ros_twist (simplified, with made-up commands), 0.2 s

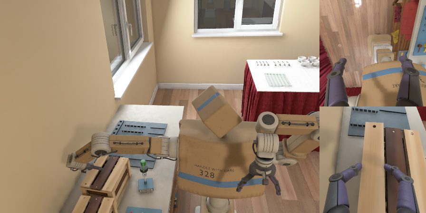R -70 -724 165, -61 11 -79, 8 99 8, 49, tips 0 -32 145, 0 33 146. L 250 132 439, 0 0 -100, 0 -100 0, 126, tips 0 75 146, 0 -74 147. Base. Camera 1032 -76 1271, -85 -17 -50, -17 98 -6

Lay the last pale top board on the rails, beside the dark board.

right_twist: {linear: {x: -0.001, y: -0.001, z: -0.016}, angular: {x: 0.14, y: -0.01, z: 0.00}}
right_gripper: {position: 0.034}
right_thumb: {thumb_x: 0.000, thumb_y: 0.000, thumb_z: 0.000}
right_index: {index_x: 0.000, index_y: 0.000, index_z: 0.000}
left_twist: {linear: {x: 0.000, y: 0.000, z: 0.000}, angular: {x: 0.00, y: 0.00, z: 0.00}}
left_gripper: {position: 0.126}
left_thumb: {thumb_x: 0.000, thumb_y: 0.000, thumb_z: 0.000}
left_index: {index_x: 0.000, index_y: 0.000, index_z: 0.000}
cmd_vel: {linear: {x: 0.000, y: 0.000}, angular: {z: 0.00}}
